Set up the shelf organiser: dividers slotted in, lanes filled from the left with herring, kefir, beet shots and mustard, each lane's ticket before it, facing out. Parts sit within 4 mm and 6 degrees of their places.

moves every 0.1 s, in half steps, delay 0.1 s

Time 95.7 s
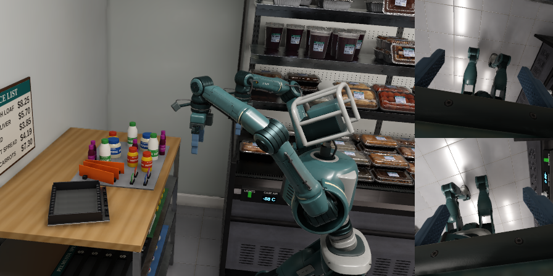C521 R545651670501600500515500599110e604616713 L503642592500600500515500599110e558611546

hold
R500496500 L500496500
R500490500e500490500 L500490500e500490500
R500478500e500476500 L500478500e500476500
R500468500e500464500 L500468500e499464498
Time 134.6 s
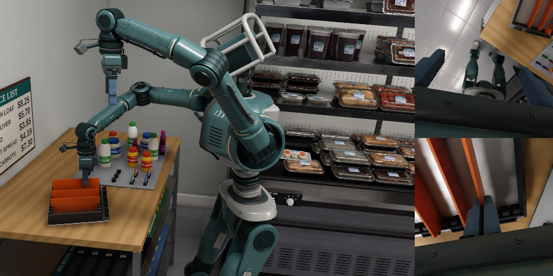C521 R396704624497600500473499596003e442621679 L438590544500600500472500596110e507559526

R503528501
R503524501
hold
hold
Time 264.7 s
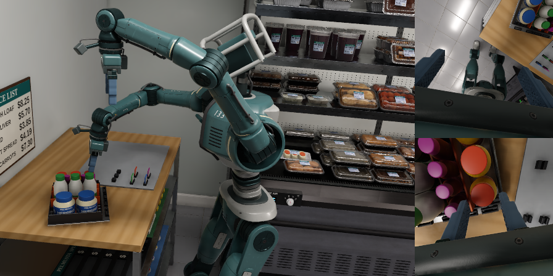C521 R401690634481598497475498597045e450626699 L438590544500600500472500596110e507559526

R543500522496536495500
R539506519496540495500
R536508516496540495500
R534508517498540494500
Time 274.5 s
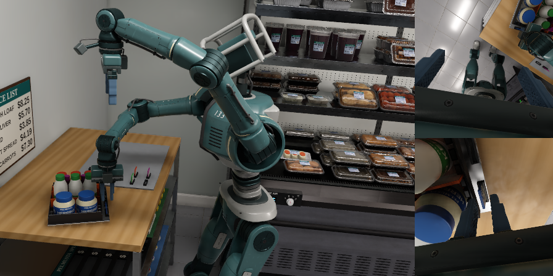C521 R425701596500600501596499527020e441635668 L438590544500600500472500596110e507559526

R515488597484512497500
R519498606480516497500
R518498604478516498500
R519498602475518497500
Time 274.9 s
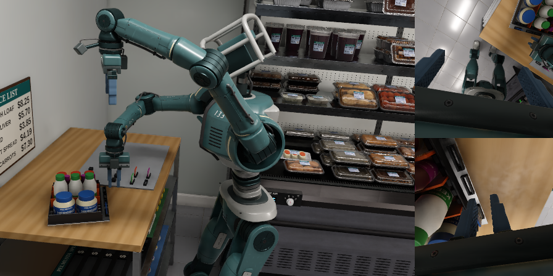C521 R429698618502599488598500518020e451634699 L438590544500600500472500596110e507559526

R517498603475518497500e587478619
R518498604475518497500
R518496604478518498500
R520498604480516497500
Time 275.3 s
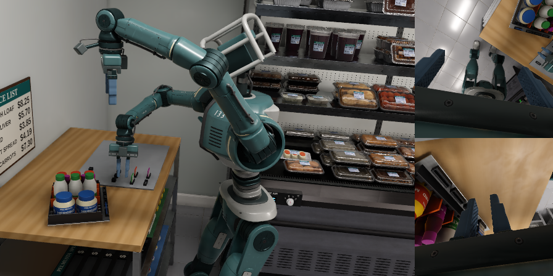C521 R432697636501596473600501506020e465630717 L438590544500600500472500596110e507559526

R518498600484514497500
R514498589489508498500
R511498569493504498500
R506500538
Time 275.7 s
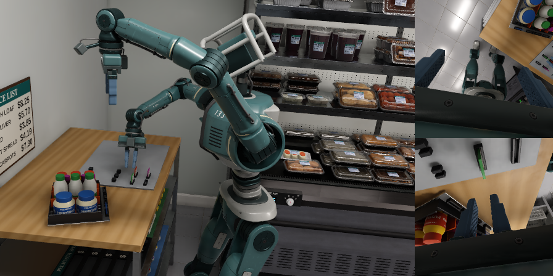C521 R436696656499592461600500496020e485624730 L438590544500600500472500596110e507559526

R501500515
hold
R500500500
R500504500
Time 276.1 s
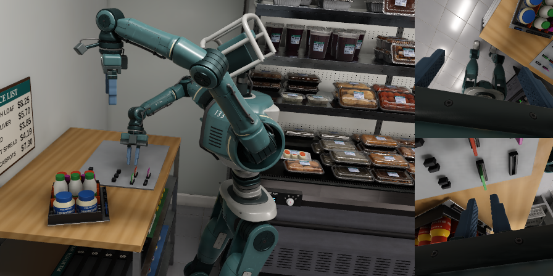C521 R436696662499592460600499496020e489622732 L438590544500600500472500596110e507559526

R503524503
R505546509
R505554509
R504546505500502500480
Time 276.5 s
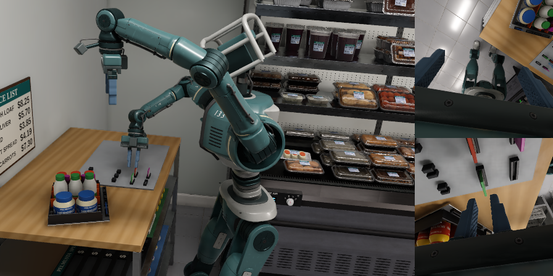C521 R437701662499592460600499496020e489623732 L438590544500600500472500596110e507559526

R501528502
R500514500
hold
hold
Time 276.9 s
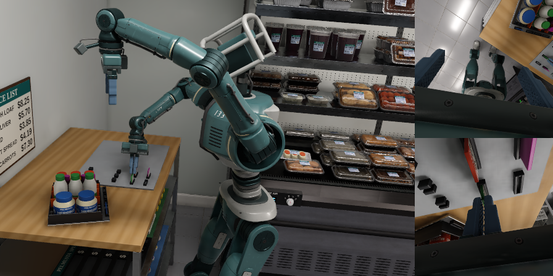C521 R437707663499592460600499495004e488624731 L438590544500600500472500596110e507559526

hold
R501484497
R500464494
R493452481500498500500
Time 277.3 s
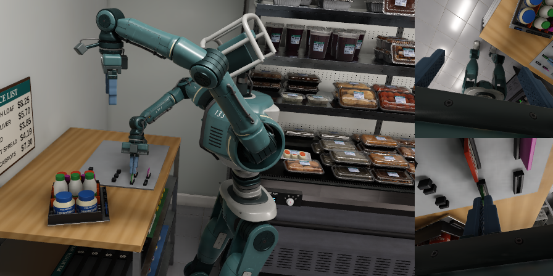C521 R438706663499592460600499495003e488624732 L438590544500600500472500596110e507559526

R487456464498496501500
R477474440497492499500
R468492420496486500500
R464504409493480498500
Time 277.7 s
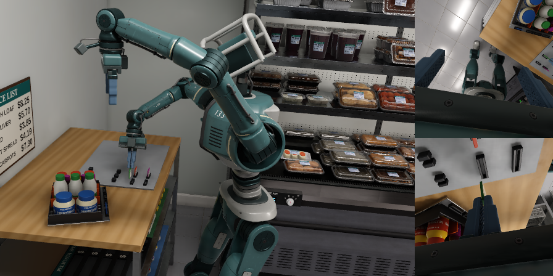C521 R435698656500591459600499498003e484625730 L438590544500600500472500596110e507559526

R464508405491478499500e419530443
R466508404489476500500
R464508405490476502500
R465508406491478499500
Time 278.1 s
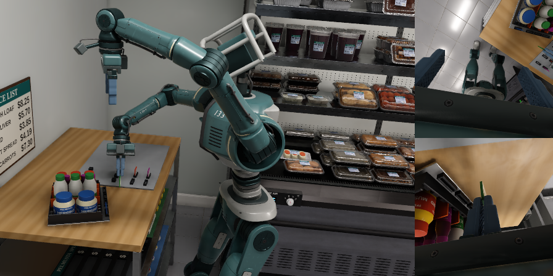C521 R427699636508589455599498513003e468632719 L438590544500600500472500596110e507559526

R467508412493482498500
R471506423496488500500
R477506440
R485508467
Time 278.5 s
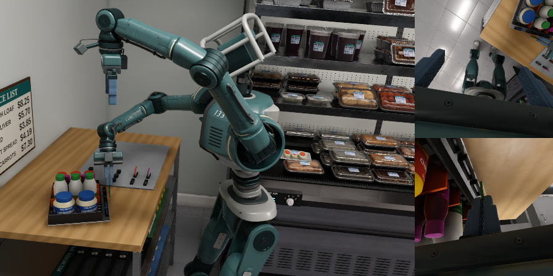C521 R420701618515586452596498527003e456638704 L438590544500600500472500596110e507559526

R494512489
R500510500498500501500
hold
hold
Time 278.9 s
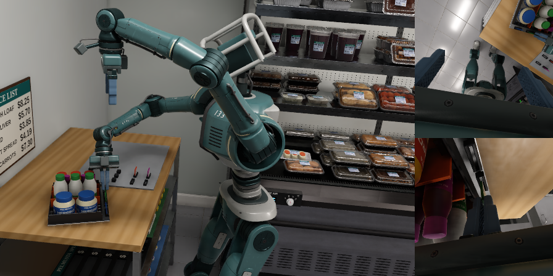C521 R419703614515586451596499527003e454639700 L438590544500600500472500596110e507559526

hold
R500504500
R500508500499500503500
R500510500
